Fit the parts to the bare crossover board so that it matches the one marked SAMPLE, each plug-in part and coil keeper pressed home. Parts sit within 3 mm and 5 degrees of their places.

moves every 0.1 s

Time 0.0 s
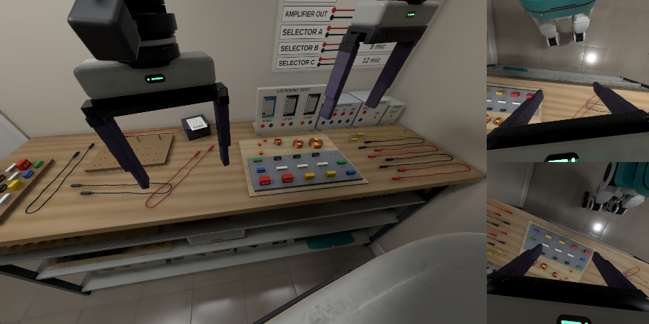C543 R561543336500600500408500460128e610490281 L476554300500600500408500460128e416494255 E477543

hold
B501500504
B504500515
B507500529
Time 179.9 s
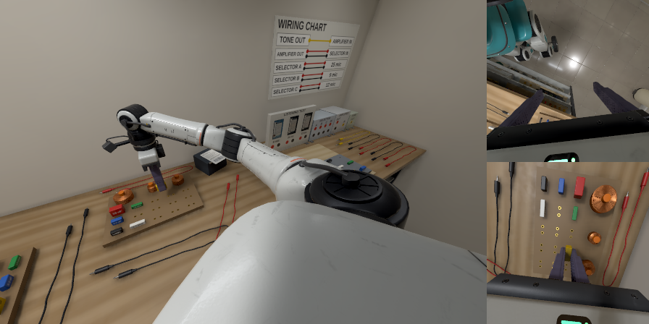C535 R424609359501600500450501587014e496556347 L421557174500600500457500410128e436525109 E436535

R493515500
R498509500
R500505500
hold
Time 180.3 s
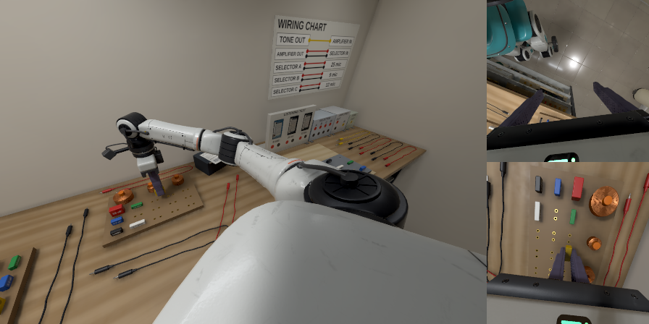C535 R422613359500600500450500587014e495557346 L421557174500600500457500410128e436525109 E436535

hold
hold
R500500500
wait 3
R491502494
R482503490
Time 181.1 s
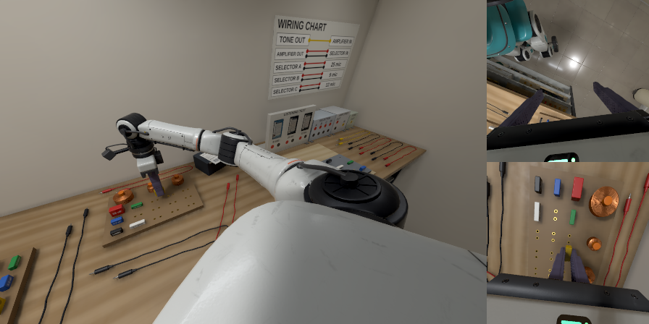C535 R421614358500600500450500587014e494557345 L421557174500600500457500410128e436525109 E436535

R484504491
R491504495
R497504498
R499505500
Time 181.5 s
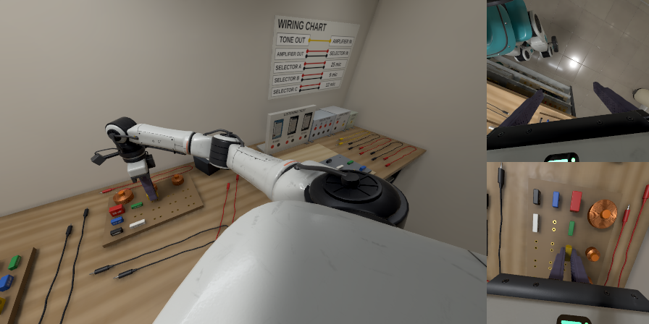C535 R416616355500600500450500587014e489557343 L421557174500600500457500410128e436525109 E436535

R500505500
R500505500
R500506500
R500506500
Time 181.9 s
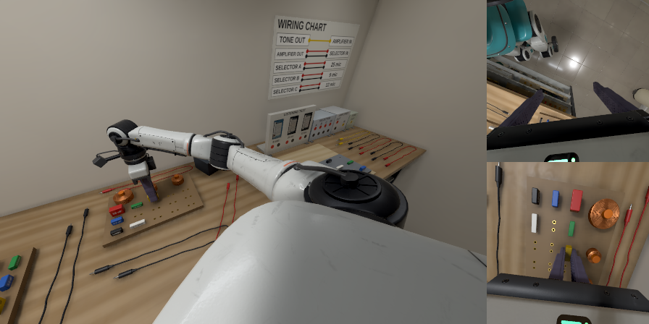C535 R416617355500600500450500587014e489558343 L421557174500600500457500410128e436525109 E436535

hold
hold
R500510500
R500515500
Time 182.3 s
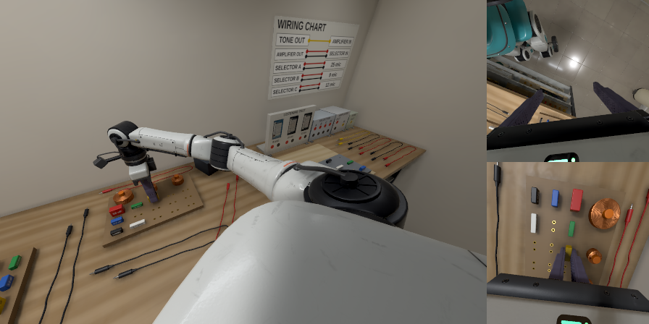C535 R416618356500600500450500587014e489559343 L421557174500600500457500410128e436525109 E436535

R500518501
R500522501
R500522501
hold
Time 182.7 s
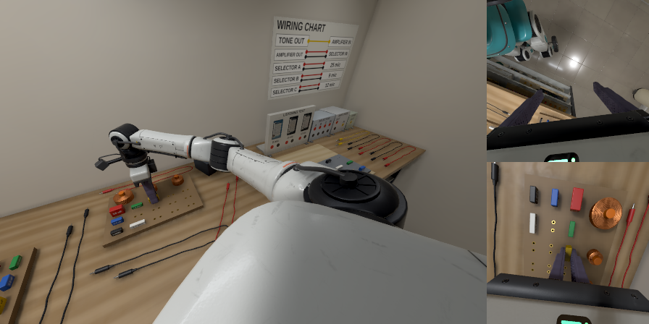C535 R415620356500600500450500587014e489559343 L421557174500600500457500410128e435525110 E436535

hold
R500508500
R500500500
R500499500
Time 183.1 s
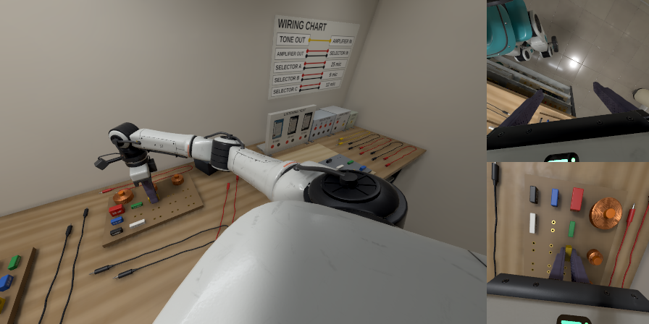C535 R416619355500600500450500587014e490559342 L421557174500600500457500410128e436525109 E436535

R500498500
hold
hold
R500498500500500500510
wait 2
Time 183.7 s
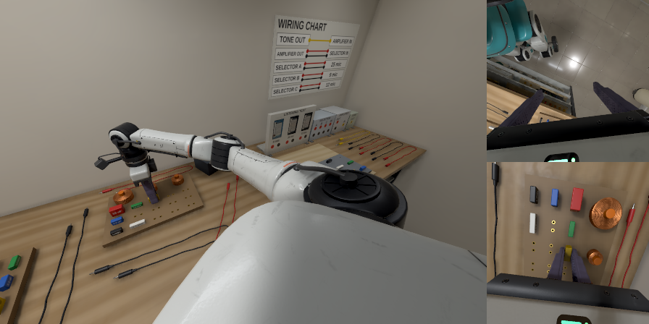C535 R416619355500600500450500587024e490559342 L421557174500600500457500410128e436525109 E436535

hold
hold
hold
hold
R500494500
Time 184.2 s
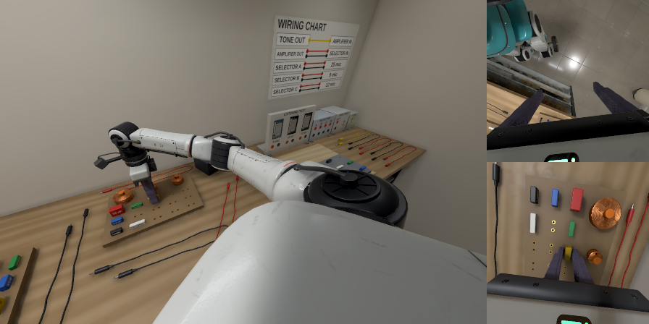C535 R416619355500600500450500587024e490559343 L421557174500600500457500410128e436525109 E436535

R501486501
R506477502
R514472504500500500503
R530476509
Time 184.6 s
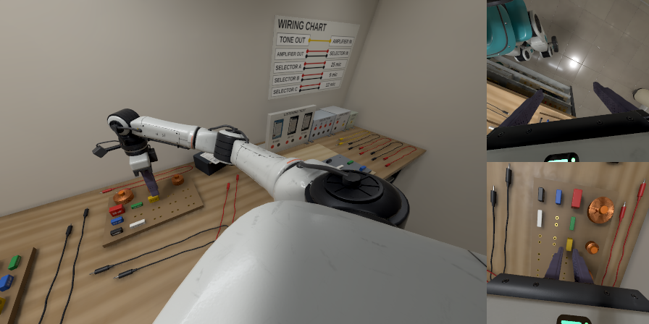C535 R421608357499600500450499587024e493555345 L421557174500600500457500410128e436525109 E436535

R545486513
R552494516
R553498516
R553500515
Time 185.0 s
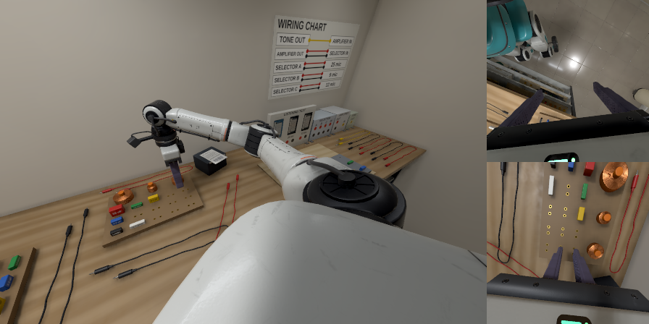C535 R443606364499600500450499587027e513555354 L421557174500600500457500410128e436525109 E436535

R553501515
R553501516
R553500516
R553500516
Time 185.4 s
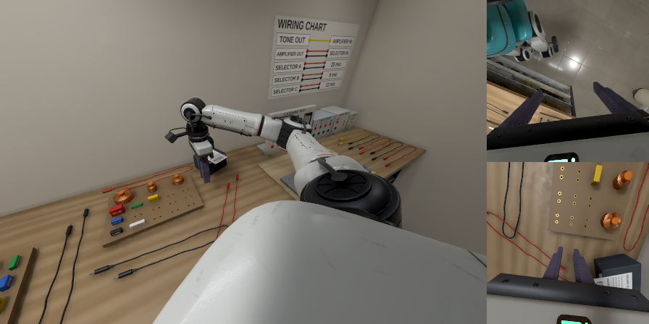C535 R466606371499600500450499587027e537552356 L421557174500600500457500410128e436525109 E436535

R552500516
R552500516
R552500515
R552500515
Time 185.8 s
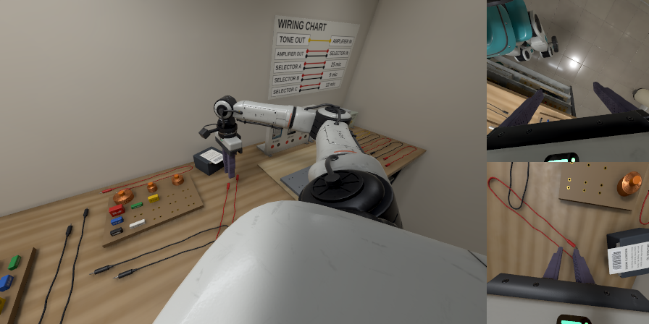C535 R489606378499600500450500587027e558543353 L421557174500600500457500410128e436525109 E436535

R552500516
R553500516
R553500516
R552500516
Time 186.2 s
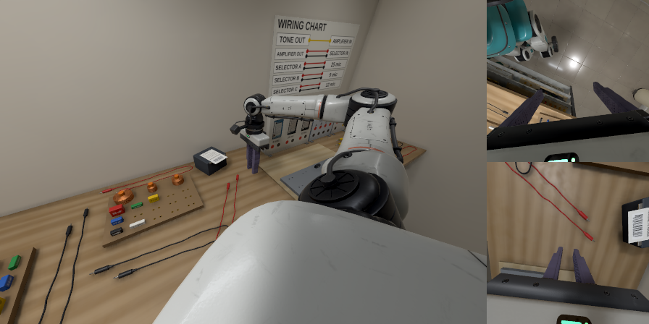C535 R513606385499600500450500587027e573531344 L421557174500600500457500410128e436525109 E436535

R552500516
R552500516e519487482
R553500516e517493484
R553500516
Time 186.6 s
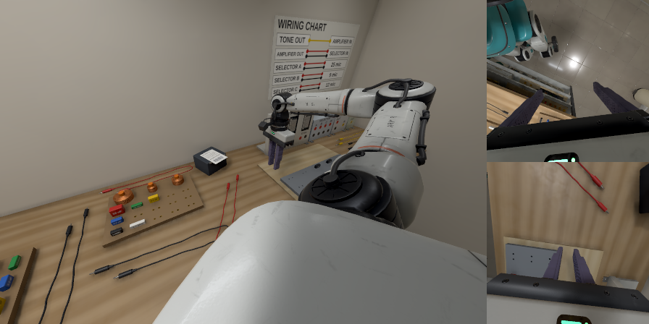C535 R536606392499600500450500587027e582525336 L421557174500600500457500410128e436525109 E436535

R552500515
R552500516
R552500516
R553500516
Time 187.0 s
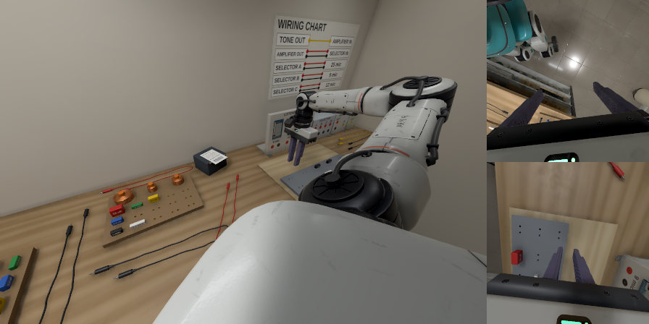C535 R559606400499600500450500587027e587524331 L421557174500600500457500410128e436525109 E436535

R553500516
R552501516
R550503515
R543505513
